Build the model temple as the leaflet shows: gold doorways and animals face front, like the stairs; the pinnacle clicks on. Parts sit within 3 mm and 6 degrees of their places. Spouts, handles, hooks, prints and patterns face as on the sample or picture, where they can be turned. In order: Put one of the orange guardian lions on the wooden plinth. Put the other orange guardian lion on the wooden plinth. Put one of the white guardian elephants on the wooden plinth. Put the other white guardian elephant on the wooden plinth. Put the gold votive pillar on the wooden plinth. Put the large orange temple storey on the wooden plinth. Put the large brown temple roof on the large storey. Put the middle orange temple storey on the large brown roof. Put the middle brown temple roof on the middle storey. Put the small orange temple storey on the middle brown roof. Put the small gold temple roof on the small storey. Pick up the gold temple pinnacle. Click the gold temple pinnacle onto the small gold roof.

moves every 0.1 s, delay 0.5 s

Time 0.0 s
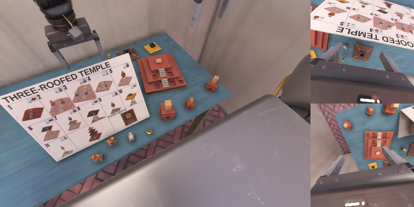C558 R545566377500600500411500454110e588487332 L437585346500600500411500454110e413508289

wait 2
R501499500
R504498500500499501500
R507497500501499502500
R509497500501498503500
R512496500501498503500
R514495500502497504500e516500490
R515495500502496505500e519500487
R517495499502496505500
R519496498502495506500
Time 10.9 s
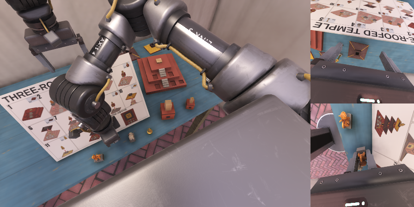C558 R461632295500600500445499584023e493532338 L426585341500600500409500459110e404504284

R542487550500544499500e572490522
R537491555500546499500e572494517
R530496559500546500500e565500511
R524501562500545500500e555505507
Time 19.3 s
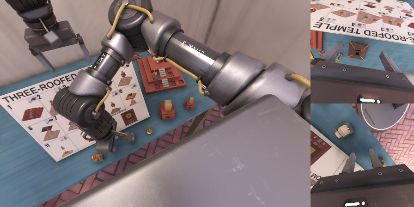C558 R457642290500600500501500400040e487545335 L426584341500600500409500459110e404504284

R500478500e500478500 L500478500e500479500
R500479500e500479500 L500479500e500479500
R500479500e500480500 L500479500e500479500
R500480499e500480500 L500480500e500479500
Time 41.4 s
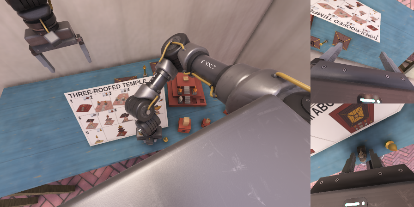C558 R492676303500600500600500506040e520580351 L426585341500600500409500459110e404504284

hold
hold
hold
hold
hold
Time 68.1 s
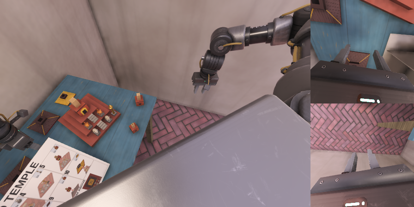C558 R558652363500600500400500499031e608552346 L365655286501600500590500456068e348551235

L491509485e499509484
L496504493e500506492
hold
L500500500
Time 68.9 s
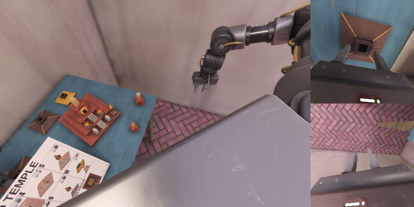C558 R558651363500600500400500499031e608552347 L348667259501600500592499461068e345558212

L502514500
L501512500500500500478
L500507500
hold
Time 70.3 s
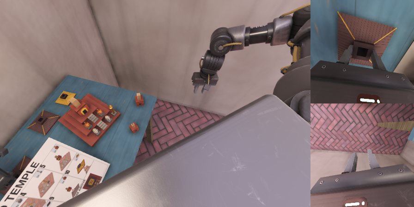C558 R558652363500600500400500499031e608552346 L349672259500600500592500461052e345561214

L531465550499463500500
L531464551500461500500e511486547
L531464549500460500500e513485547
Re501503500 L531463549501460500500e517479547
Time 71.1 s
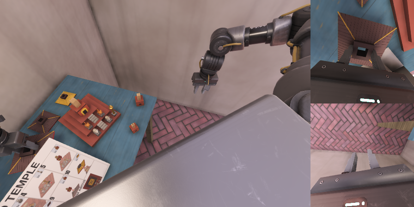C558 R558652363500600500400500499031e608552347 L368647291500600500593500538052e350553239

L515481524501487500500e517486522
L509490514501493500500
L503496506
L501498502
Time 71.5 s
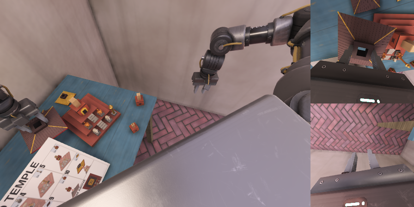C558 R558651363500600500400500499031e608552346 L380632310500600499564500577052e359539258

hold
hold
L505499506
L510499514
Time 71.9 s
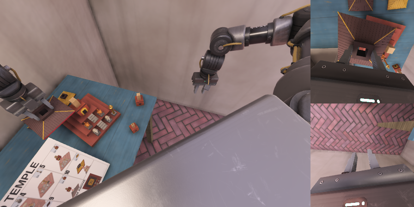C558 R558652363500600500400500499031e608552346 L384627318500600500554500584052e364536264

L520499529
L527499540
L530500543500499501500
L526501537
L517503525500500500500
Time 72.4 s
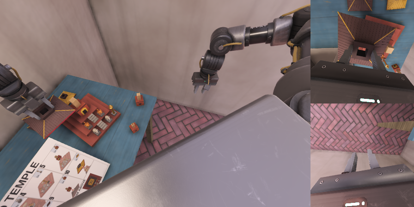C558 R558651363500600500400500499031e608552347 L386627320500600500554500584052e366536267

L509504514
L503505506
L501506501
L500507500
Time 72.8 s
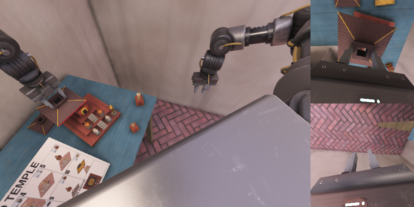C558 R558652363500600500400500499031e608552346 L396628335500600500553501585052e380538281

L500508500
L500510500
L500514499
L500515499
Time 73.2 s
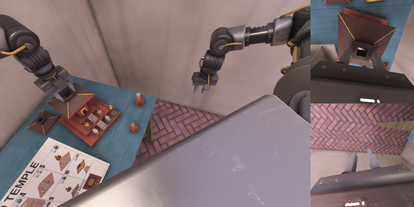C558 R558652363500600500400500499031e608552346 L400630341500600500553500585052e385540285

L500515499
L501514500
L501514500
L500511499
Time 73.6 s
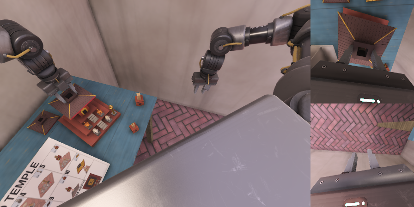C558 R558652363500600500400500499031e608552346 L399634341500600500553500585052e385544286

L500507499
hold
hold
L500501500500500500510
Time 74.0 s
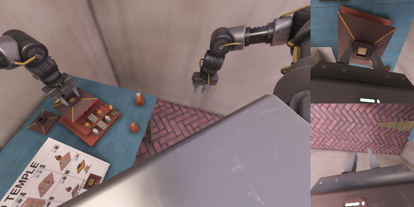C558 R558652363500600500400500499031e608552346 L399641341500600500553500585052e386548286

hold
hold
hold
L500495499
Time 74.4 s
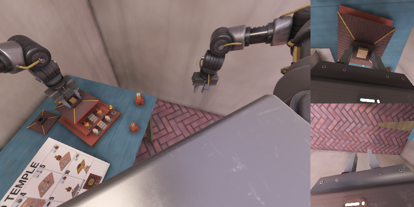C558 R558652363500600500400500499031e608552346 L399643341500600500553500585052e386549287

L500487499
L498479499
L494477497500499500500
L481481491500497500500e488483490
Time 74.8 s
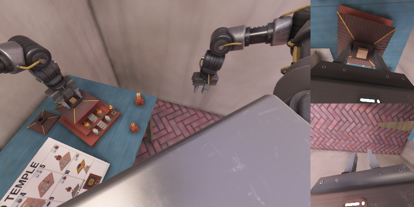C558 R558652363500600500400500499031e608552346 L399644341500600500553500585062e386549286

L464488483500495500500
L454498479500494500496
L454509478500494500500
L462514482499495500500
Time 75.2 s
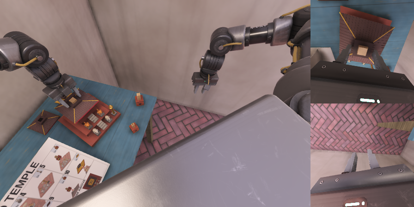C558 R558652363500600500400500499031e608552346 L399638341500600500553500585062e384545285

L476512489
L488507495500499500500
L496502498
hold
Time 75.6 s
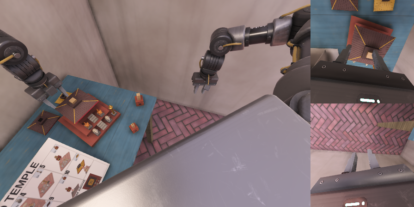C558 R558652363500600500400500499031e608553346 L384635334500600500547500588062e374543277

hold
hold
hold
hold
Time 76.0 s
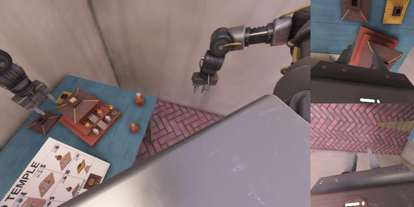C558 R558652363500600500400500499031e608552346 L375639329500600500544500590058e371545273

B500500505
L500500500 B500500518
L499500499 B500500537
R497499500 L497501498 B500500553
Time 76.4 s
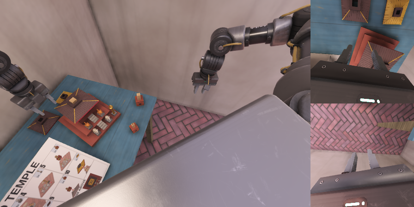C558 R558652363500600500400500499031e608553346 L375639329500600500544500590058e371545274

B500500561
B500500559
B500500548
B500500533
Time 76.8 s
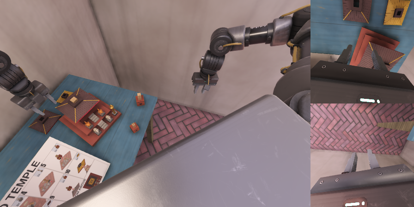C558 R558652363500600500400500499031e605553348 L375639329500600500544500590058e369545271

B501500513
R503501500 L503499502 B510500495
B525500483
B541499474
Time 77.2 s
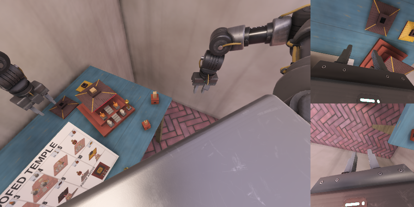C558 R558652363500600500400500499031e607552348 L375639329500600500544500590058e371545271

R498503505 L498504506 B550499468
B552498467
B545499472
B534499479
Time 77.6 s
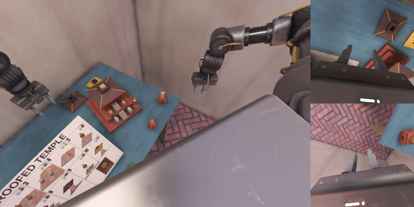C558 R558651364500600500400500499031e607553349 L375638330500600500544500590058e370545278

R502497495 L501496493 B517500490
hold
L500497494
hold
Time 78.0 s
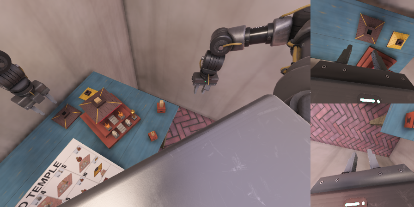C558 R559652362500600499400500499031e609552346 L376640329500600499544500590058e372545275

hold
hold
L500501502
R500499499
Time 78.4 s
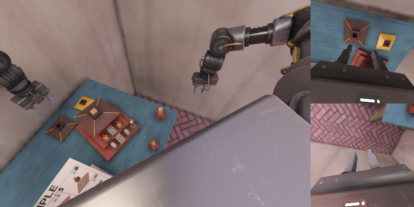C558 R558652363500600499400500499031e608553346 L375639329500600499544501590058e371545273

hold
hold
hold
R494501498500495500505 L499509500
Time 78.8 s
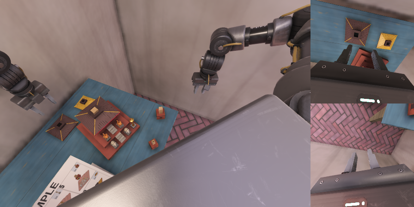C558 R558652363500600499400500499031e608553346 L375639329500600500544500590058e371545273

R486501494500489500500 L497519497
R472500488500478500500 L493536492
R460500484500467500500 L489549488500499500500
R453501481500457500500 L489554487
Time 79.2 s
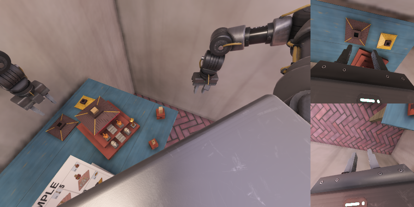C558 R558652363500600500400500499031e608553347 L375639330500600500544500590058e371545274

R452501481500453500500e455501521 L490547490
R453501481500451500500e451499520 L494534493
R455501481500451500500e449500517 L497520496
R454502480500452501500e450501514 L500509499
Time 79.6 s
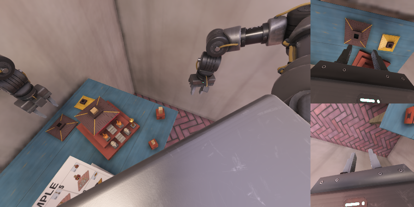C558 R550652360500600500403500476036e599553351 L373649328500600500544500590058e370554273

R453502480500453501500
R457502482500461500500 L500500500
R463502485500470500500
R474503489500482500500
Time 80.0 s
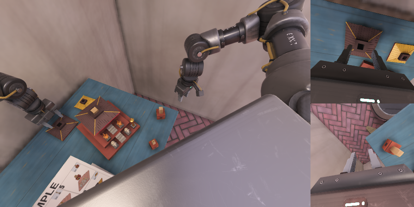C558 R531652352500600500439500421036e581553359 L370667323500600499543500590058e371564272

R485503493500491501500
R494502497500497501500
hold
R500500500500500500500
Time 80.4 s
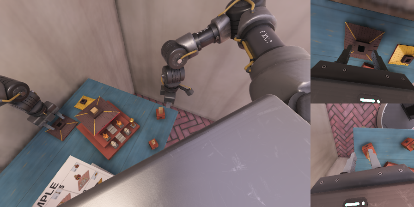C558 R512653344500600500496500400036e560555363 L370668323500600500543500590058e371565272

hold
R500501500
R500507500
R500514499500499500500
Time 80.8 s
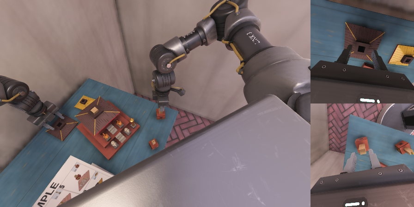C558 R506655341500600500509500400036e555556363 L370668324500600500543500590058e371565272

R500523499
R500529500e495517498
R500524500e496514498
R500516500501500500477
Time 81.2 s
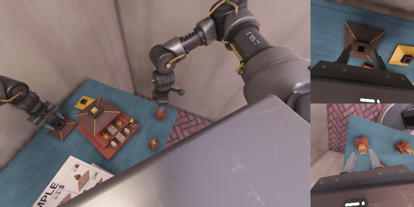C558 R506655342500600500509500400036e555557363 L370668324500600500543500590058e371565272

R500508499
hold
hold
R500498500
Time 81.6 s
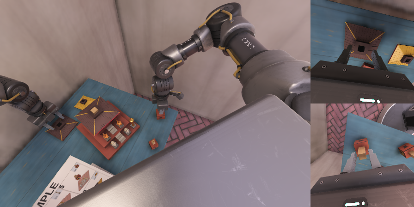C558 R506665341500600500510500401036e553563362 L370668323500600500543500590058e371564272

R500493500
R497486500500498500500
R485476499500488500490
R470467498500476500500
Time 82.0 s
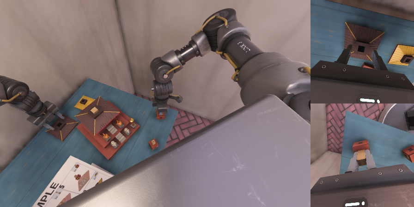C558 R506668341500600500510500401020e553565362 L370668324500600500543500590058e371565272

R457461497500463500500
R451460496500455499500
R450462497500451499500e452466492
R451464497500448500500e453464488
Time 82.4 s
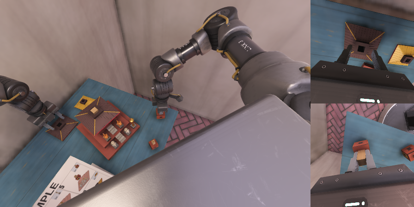C558 R505664341500600500513500401020e551561362 L370668323500600500543500590058e371565272

R453466497500447501500
R455468497500448500500
R455471497500448500500
R453474497500447500500
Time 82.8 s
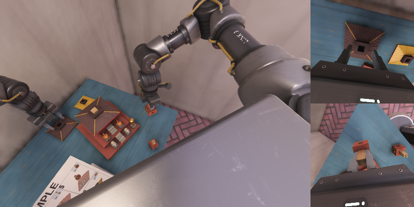C558 R488649340500600500563500422020e534548361 L370668323500600500543500590058e371564272

R450477496500447501500e458476474
R448479496500449501500e457477470
R452482497500456501500
R458485497500465501500
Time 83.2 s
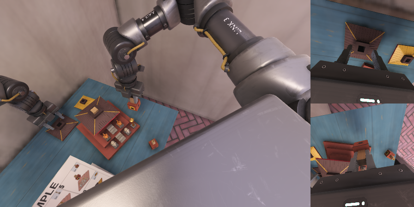C558 R468634339501600500599499486020e517536354 L370668324500600500543500590058e371564272

R471491499501478501500
R482496499501488500500
R492499500500495500500
hold
